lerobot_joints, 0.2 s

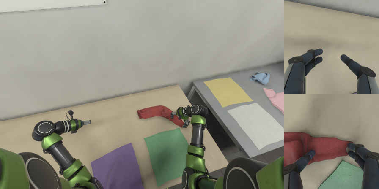R joints 16 0 105 36 -88 117, 488 -271 796, 0 -1 -100, -63 -78 0, 83, tips 0 -51 144, 12 48 145, -12 50 146. L joints 45 -7 125 58 -111 76, 419 371 900, 46 0 -89, 22 -97 12, 45, tips 0 32 146, 12 -31 147, -12 -31 146. Torso joints 599. Base. Head 0 52. Camera 107 1 1599, 62 0 -78, 0 -100 0
{"right_j1.pos": 16.0, "right_j2.pos": -0.1, "right_j3.pos": 105.3, "right_j4.pos": 36.2, "right_j5.pos": -87.7, "right_j6.pos": 117.0, "right_grip.pos": 65, "right_thumb_x.pos": 0.0, "right_thumb_y.pos": -50.9, "right_thumb_z.pos": 144.3, "right_index_x.pos": 11.5, "right_index_y.pos": 47.6, "right_index_z.pos": 145.5, "right_middle_x.pos": -11.5, "right_middle_y.pos": 50.0, "right_middle_z.pos": 145.6, "left_j1.pos": 44.8, "left_j2.pos": -7.3, "left_j3.pos": 125.1, "left_j4.pos": 58.1, "left_j5.pos": -111.1, "left_j6.pos": 75.8, "left_grip.pos": 36, "left_thumb_x.pos": 0.0, "left_thumb_y.pos": 31.8, "left_thumb_z.pos": 145.7, "left_index_x.pos": 11.5, "left_index_y.pos": -30.7, "left_index_z.pos": 147.0, "left_middle_x.pos": -11.5, "left_middle_y.pos": -30.7, "left_middle_z.pos": 146.5, "t1.pos": 599.0, "forward.pos": 0.0, "left.pos": 0.0, "turn_left.pos": 0.0, "pan.pos": 0.0, "tilt.pos": 51.6}

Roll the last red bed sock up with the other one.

{"right_j1.pos": 16.0, "right_j2.pos": 0.0, "right_j3.pos": 105.2, "right_j4.pos": 35.8, "right_j5.pos": -87.9, "right_j6.pos": 117.0, "right_grip.pos": 34, "right_thumb_x.pos": 0.0, "right_thumb_y.pos": -24.9, "right_thumb_z.pos": 142.3, "right_index_x.pos": 11.5, "right_index_y.pos": 27.6, "right_index_z.pos": 144.5, "right_middle_x.pos": -11.5, "right_middle_y.pos": 28.0, "right_middle_z.pos": 144.5, "left_j1.pos": 44.8, "left_j2.pos": -7.3, "left_j3.pos": 125.1, "left_j4.pos": 58.0, "left_j5.pos": -111.1, "left_j6.pos": 75.9, "left_grip.pos": 36, "left_thumb_x.pos": 0.0, "left_thumb_y.pos": 31.4, "left_thumb_z.pos": 145.7, "left_index_x.pos": 11.5, "left_index_y.pos": -30.0, "left_index_z.pos": 146.9, "left_middle_x.pos": -11.5, "left_middle_y.pos": -30.3, "left_middle_z.pos": 146.4, "t1.pos": 598.8, "forward.pos": 0.0, "left.pos": 0.1, "turn_left.pos": 0.0, "pan.pos": 0.2, "tilt.pos": 51.6}
